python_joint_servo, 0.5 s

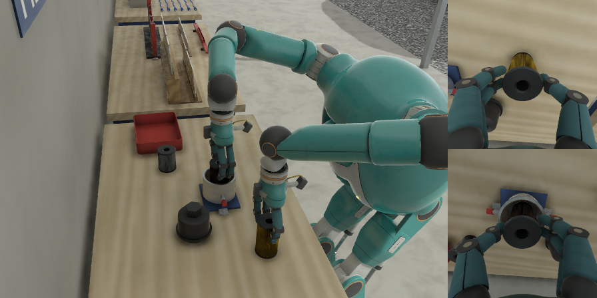R joints 132 41 -91 87 109 -83 -19, 515 -2 106, 1 -1 -100, 0 100 -1, 52, tips 0 -36 146, 12 34 147, -12 34 147. L joints 144 77 -117 113 -69 70 140, 476 229 79, 0 0 -100, 8 100 0, 52, tips 0 35 146, 12 -34 147, -12 -34 147. Torso joints 380. Base. Camera 840 885 775, -30 -79 -54, -94 34 2
right.servo_j([2.310, 0.720, -1.581, 1.515, 1.910, -1.442, -0.327])
right.gripper.move(0.052)
right.move_thumb(0.000, -0.036, 0.146)
right.move_index(0.012, 0.034, 0.147)
right.move_middle(-0.012, 0.034, 0.147)
left.servo_j([2.507, 1.339, -2.048, 1.968, -1.210, 1.213, 2.438])
left.gripper.move(0.052)
left.move_thumb(0.000, 0.035, 0.146)
left.move_index(0.012, -0.034, 0.147)
left.move_middle(-0.012, -0.034, 0.147)
torso.move(0.380)
base.move(0.000, 0.000, 0.000)

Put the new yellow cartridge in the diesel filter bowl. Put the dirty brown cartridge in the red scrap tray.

right.servo_j([2.310, 0.721, -1.581, 1.515, 1.910, -1.442, -0.328])
right.gripper.move(0.031)
right.move_thumb(0.000, -0.019, 0.142)
right.move_index(0.012, 0.021, 0.144)
right.move_middle(-0.012, 0.021, 0.144)
left.servo_j([2.508, 1.340, -2.047, 1.968, -1.210, 1.213, 2.438])
left.gripper.move(0.031)
left.move_thumb(0.000, 0.019, 0.142)
left.move_index(0.012, -0.022, 0.145)
left.move_middle(-0.012, -0.022, 0.145)
